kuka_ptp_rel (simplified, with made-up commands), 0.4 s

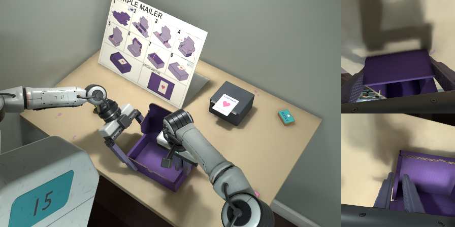R joints 121 13 -113 85 -63 77 -116, 495 -38 72, 10 0 -99, 0 100 0, 20. L joints 110 46 -121 91 -35 53 -71, 503 115 19, 0 -66 -75, 100 -1 0, 120. Torso joints 197. Base. Camera -15 -336 1087, 52 34 -78, 54 -84 -1

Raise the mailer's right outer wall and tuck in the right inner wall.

R: PTP_REL {A1 -3.26, A2 -2.39, A3 0.75, A4 -8.23, A5 3.39, A6 4.41, A7 -5.18}
R: GRIP(0.4)
L: PTP_REL {A1 0.02, A2 0.05, A3 -0.02, A4 0.09, A5 -0.03, A6 -0.05, A7 0.01}
L: GRIP(115.3)
